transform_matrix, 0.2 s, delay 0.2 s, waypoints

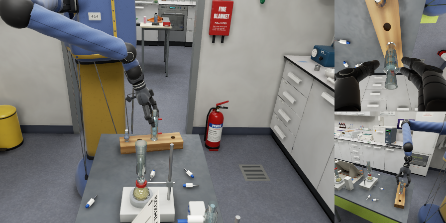R 645 133 166, 14 34 -93, -92 39 1, 56, tips 0 -40 177, 15 39 178, -15 39 178. Camera 1770 -251 838, -82 33 -47, 36 93 4
matrix: -0.371 -0.919 0.135 0.645 -0.854 0.394 0.340 0.133 -0.366 0.010 -0.931 0.166; gripper: 0.056; thumb: 0.000 -0.040 0.177; index: 0.015 0.039 0.178; middle: -0.015 0.039 0.178

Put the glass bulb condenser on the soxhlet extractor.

matrix: -0.370 -0.918 0.140 0.647 -0.852 0.396 0.342 0.139 -0.370 0.008 -0.929 0.152; thumb: 0.000 -0.040 0.176
